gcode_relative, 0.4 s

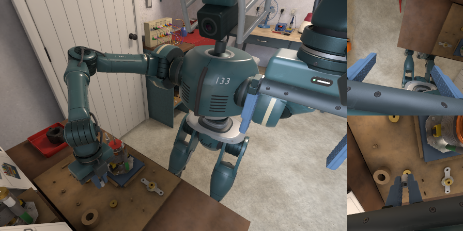R 498 -136 127, 0 0 -100, -100 1 0, 13. L 380 258 448, 0 0 -100, 0 -100 0, 110. Base. Camera 635 229 640, -65 -45 -61, -58 82 1

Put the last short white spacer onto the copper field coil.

T1 G91 G1 X-30.3 Y-6.8 Z78.5 A0.0 B0.0 C0.0 S0.0
